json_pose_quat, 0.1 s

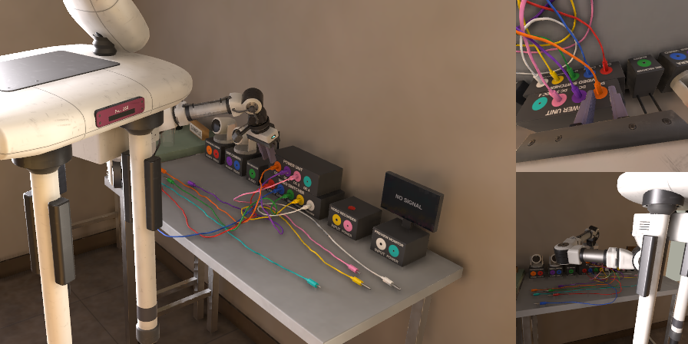R 791 -106 999, 37 -11 -92, 30 95 1, 26. Base. Camera -817 -965 1729, 80 45 -40, 51 -86 6
{"arm": {"position": [0.791, -0.106, 0.999], "rotation": [0.197, 0.152, 0.968, -0.028], "gripper": 0.026}, "base": [0.000, 0.000, 0.000]}

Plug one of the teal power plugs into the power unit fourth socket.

{"arm": {"position": [0.768, -0.068, 1.018], "rotation": [0.195, 0.079, 0.978, -0.016]}}
